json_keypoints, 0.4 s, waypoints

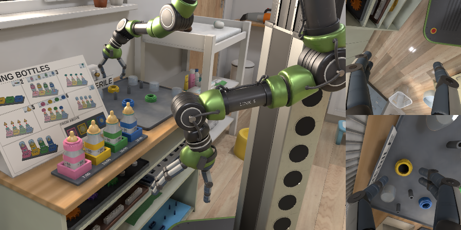R 426 -667 87, 0 1 -100, -100 10 0, 65, tips 0 -41 145, 12 40 147, -12 40 146. L 258 218 48, 30 0 -95, -95 0 -30, 126, tips 0 75 145, 12 -74 147, -12 -74 147. Base. Camera 429 911 592, -18 -89 -41, -98 17 5
{"right": {"points": [426.2, -668.1, 206.7, 468.0, -671.3, 86.5, 383.8, -663.2, 86.8], "thumb": [0.0, -41.3, 145.0], "index": [11.5, 40.4, 146.9], "middle": [-11.5, 40.4, 146.2]}, "left": {"points": [221.6, 218.3, 162.4, 188.4, 218.3, 25.9, 327.6, 217.8, 70.2], "thumb": [0.0, 75.2, 145.4], "index": [11.5, -74.1, 146.5], "middle": [-11.5, -74.1, 146.5]}, "base": [0.0, 0.0, 0.000]}

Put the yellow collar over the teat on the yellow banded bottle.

{"right": {"points": [426.5, -666.4, 152.8, 468.8, -670.6, 32.9, 384.3, -662.3, 32.8], "thumb": [0.0, -41.6, 145.0], "index": [11.5, 40.4, 147.0], "middle": [-11.5, 40.7, 146.2]}, "left": {"points": [221.6, 218.7, 162.3, 188.3, 218.6, 25.8, 327.5, 218.1, 70.1]}, "base": [-0.1, 0.0, 0.000]}
